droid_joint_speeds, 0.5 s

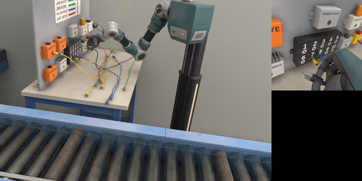R joints 9 24 0 121 -25 -108 90, 476 -382 1030, 43 -17 -89, -10 -99 14, 1, tips 18 36 106, 18 58 108, 6 46 63, -10 42 56, -22 42 51. Torso joints 804. Base. Camera 1139 988 1486, -56 -71 -43, -81 58 9

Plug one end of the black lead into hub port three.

[0.06, -0.37, 0.66, -0.08, -0.52, 0.03, -0.33, 1.00, 0.000, 0.000, 0.000, 0.000, 0.000, 0.000, 0.000, 0.000, 0.000, 0.000, 0.000, 0.000, 0.000, 0.000, 0.000, -0.002, 0.000, 0.000, 0.000]
